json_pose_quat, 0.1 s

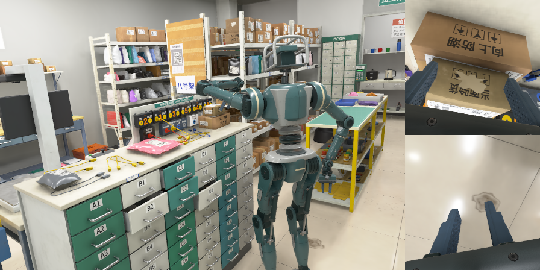R 93 -379 584, -1 -1 -100, 44 90 -1, 34. L 471 199 1182, 42 34 -84, -61 79 1, 90. Base. Camera -1477 1000 1515, 92 -30 -24, -32 -95 -6
{"right": {"position": [0.093, -0.379, 0.584], "rotation": [0.003, -0.228, -0.974, 0.004], "gripper": 0.034}, "left": {"position": [0.471, 0.199, 1.182], "rotation": [0.267, -0.306, 0.909, 0.098], "gripper": 0.090}, "base": [0.000, 0.000, 0.000]}

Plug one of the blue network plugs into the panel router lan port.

{"left": {"position": [0.482, 0.207, 1.170], "rotation": [0.266, -0.306, 0.909, 0.098]}}
